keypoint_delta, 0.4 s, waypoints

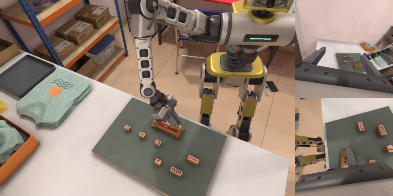R 66 728 431, 54 79 -31, -50 0 -87, 19. L 458 392 365, -80 24 -55, -58 -13 80, 110. Base. Camera 831, -7 78 62, 100 8 0

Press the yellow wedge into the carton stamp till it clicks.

R500517500491500484510500516 L500500500 B500500500
